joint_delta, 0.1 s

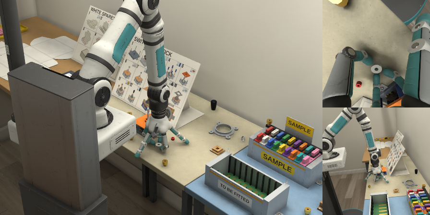R joints 2 42 131 -2 7 -62, 416 -14 799, 0 -1 -100, 47 88 0, 34, tips 0 -25 132, 112 -36 131, 14 20 132, -14 20 132, -110 -35 132. Torso joints 746. Base. Camera -980 -1042 2034, 69 50 -52, 59 -81 0

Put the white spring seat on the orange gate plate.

R500501499502502498492t500504500i502499499m498496500r502496500l497499497 B500500500
